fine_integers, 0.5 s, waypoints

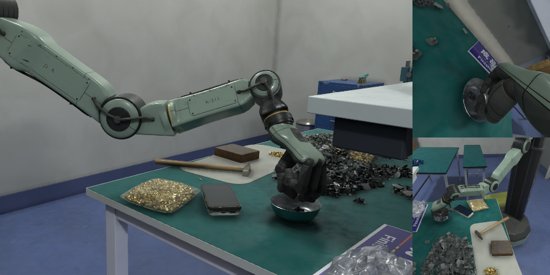R 799 -204 37, -16 -14 -98, 66 -75 0, 0, tips 23 44 129, 24 69 131, 8 52 90, -14 48 80. Camera 554 -1070 370, 5 97 -22, 100 -4 4
79935,-20393,3738,28551,10871,-3029,0,2280,4435,12892,2439,6865,13060,796,5249,8953,-1374,4817,8007

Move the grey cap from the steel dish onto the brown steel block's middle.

80025,-20477,1774,28551,10871,-3027,0,2270,4443,12899,2487,6890,13065,792,5251,8945,-1377,4816,8019
